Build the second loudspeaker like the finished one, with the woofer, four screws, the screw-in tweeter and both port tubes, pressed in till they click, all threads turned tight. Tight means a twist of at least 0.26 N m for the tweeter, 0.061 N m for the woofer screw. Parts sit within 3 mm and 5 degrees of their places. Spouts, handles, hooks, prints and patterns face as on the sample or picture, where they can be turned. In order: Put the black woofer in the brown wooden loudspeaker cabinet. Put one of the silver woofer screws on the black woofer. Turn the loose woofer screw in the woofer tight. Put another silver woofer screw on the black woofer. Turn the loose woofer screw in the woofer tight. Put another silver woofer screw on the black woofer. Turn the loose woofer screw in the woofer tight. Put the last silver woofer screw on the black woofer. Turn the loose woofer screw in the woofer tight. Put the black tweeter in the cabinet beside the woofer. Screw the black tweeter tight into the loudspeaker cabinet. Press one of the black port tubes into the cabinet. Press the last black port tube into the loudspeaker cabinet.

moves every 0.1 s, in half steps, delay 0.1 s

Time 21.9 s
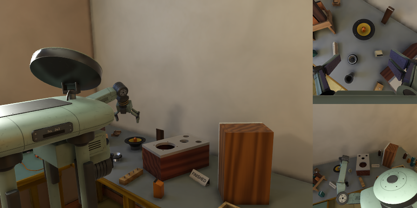C511 R451606652508587548599500484117e376584577

R510522585502498500460
R511524591502498498460
R511526593502496498466
R511528593504496499500
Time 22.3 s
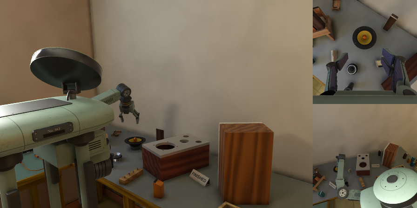C511 R453611670507587548599500486085e384586584

R509538589504496499500
R509550581
R509566568504496501500
R505576552504496501500
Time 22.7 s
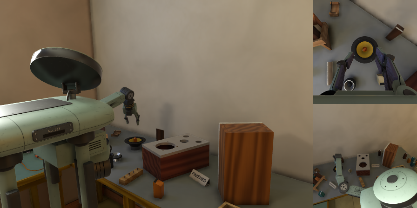C511 R456619689506587549599499489060e396591592

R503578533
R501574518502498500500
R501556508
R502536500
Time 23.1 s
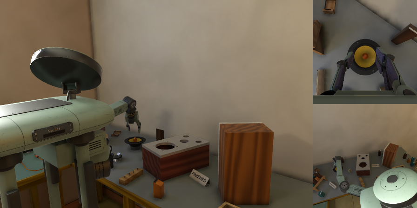C511 R456636697504586551600500491060e399599595

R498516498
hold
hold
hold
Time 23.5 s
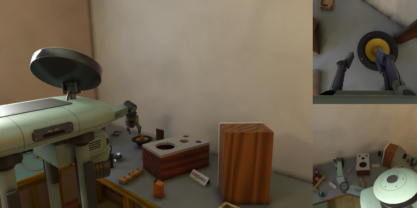C511 R456640697504586551600500491060e399601595

R515502507500500500478
R532502514
R547502520
R553504523
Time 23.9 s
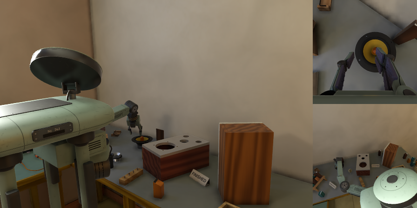C511 R460641698505586551600500491055e402602597

R544514518
R525524510
R510530504
R502532500
